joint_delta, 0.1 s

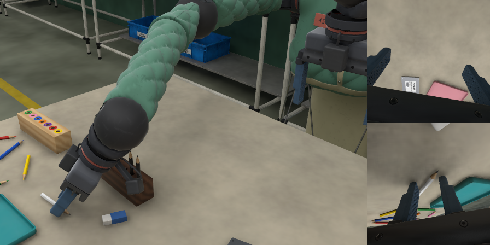R joints 94 1 -111 30 -107 79 -90, 1153 -111 16, 35 -47 -81, 83 56 4, 32. L joints 108 43 -94 91 103 -97 49, 836 242 202, 0 0 -100, 0 100 0, 110. Torso joints 467. Camera 1471 432 512, -68 -55 -49, -63 78 0

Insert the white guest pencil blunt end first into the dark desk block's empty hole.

R498498500494500498497494 L500499500499500500500500
